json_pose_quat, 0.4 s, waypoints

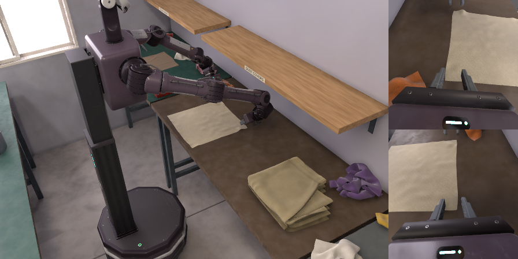R 615 -167 41, -4 69 -72, 100 3 -3, 40. L 617 139 39, -4 -70 -72, -100 3 3, 40. Base. Camera -275 -1491 1176, 33 73 -59, 89 -45 -7
{"right": {"position": [0.615, -0.167, 0.041], "rotation": [0.278, -0.648, -0.663, -0.251], "gripper": 0.040}, "left": {"position": [0.617, 0.139, 0.039], "rotation": [0.279, 0.649, -0.661, 0.251], "gripper": 0.040}, "base": [0.000, 0.000, 0.000]}

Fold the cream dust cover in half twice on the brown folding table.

{"right": {"position": [0.617, -0.162, 0.015]}, "left": {"position": [0.624, 0.132, 0.016], "rotation": [0.280, 0.649, -0.661, 0.251]}}
